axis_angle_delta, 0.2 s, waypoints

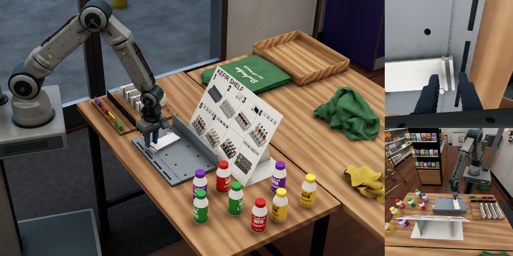R 485 -143 41, -4 8 -100, -88 -47 0, 26. Base. Camera 174 -2008 1438, 20 79 -58, 97 -25 0

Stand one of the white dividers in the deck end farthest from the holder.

position: 0.0 -0.1 0.3; rotation: 0.86 0.51 0.00 9.9
base: 0.0 0.0 0.0
